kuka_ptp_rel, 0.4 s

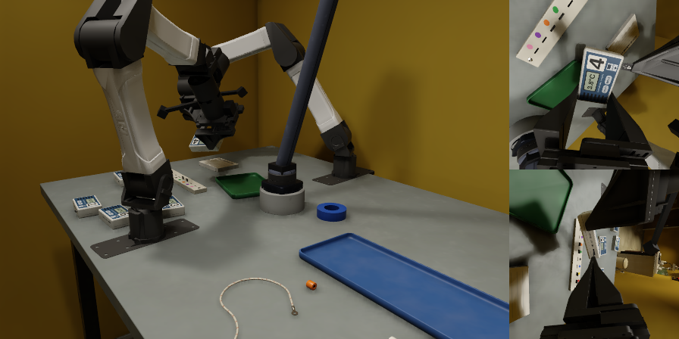R joints 28 32 76 75 36 3, 310 -7 141, -41 70 -59, -20 56 80, 0. L joints 63 -15 126 34 86 -86, 241 13 122, 20 -53 -82, 43 -71 56, 50. Camera -649 635 346, 73 -63 -27, -65 -76 -1

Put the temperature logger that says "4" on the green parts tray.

R: PTP_REL {A1 0.58, A2 0.00, A3 0.00, A4 0.00, A5 0.02, A6 -1.17}
L: PTP_REL {A1 0.00, A2 0.00, A3 -0.01, A4 0.21, A5 0.00, A6 0.65}
L: GRIP(39.4)
